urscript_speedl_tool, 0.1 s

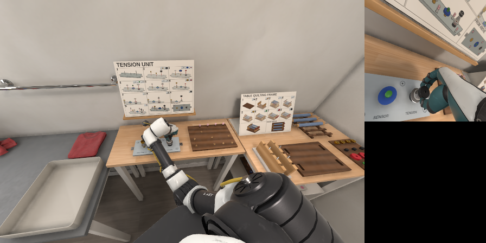R -76 598 506, -1 100 0, 33 0 94, 23, tips 9 27 124, 25 64 126, 6 66 125, -9 41 57, -21 41 52. Base. Head -37 41. Camera 1483, 1 67 74, 100 -1 0

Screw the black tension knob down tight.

speedl(in_tool([0.002, -0.004, 0.005, -0.01, -0.01, 1.82]), a=5)
rq_move(233)
set_thumb([0.000, 0.000, 0.000])
set_index([0.000, 0.000, 0.000])
set_middle([0.000, 0.000, 0.000])
set_ring([-0.009, 0.007, -0.007])
set_little([0.000, 0.000, 0.000])
set_base([0.000, 0.000, 0.00])
set_head([0.00, 0.00])
